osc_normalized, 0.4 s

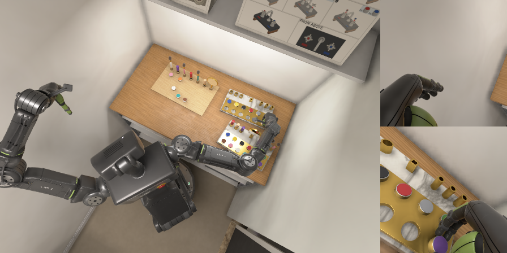R -5 -787 45, 1 0 -100, 60 -80 0, 23, tips 15 27 124, 24 64 126, 6 65 126, -10 43 56, -22 42 51. L 399 128 535, 0 0 -100, -100 0 0, 96, tips 15 12 123, 21 -106 124, 4 -106 125, -13 -107 122, -28 -104 102. Base. Camera -180 -152 1304, 28 -15 -95, -48 -88 0

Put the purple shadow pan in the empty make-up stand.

[-0.002, -0.001, -0.018, 0.000, 0.000, 0.000, 0.83, -0.002, -0.008, 0.004, 0.000, 0.000, 0.000, 0.000, 0.000, 0.000, 0.000, 0.000, 0.000, 0.000, 0.000, 0.000, 0.000, 0.000, 0.000, 0.000, 0.000, 0.000, -1.00, 0.000, 0.000, 0.000, 0.000, 0.000, 0.000, 0.000, 0.000, 0.000, 0.000, 0.000, 0.000, 0.000, 0.000, 0.000, 0.000, 0.000, 0.000]
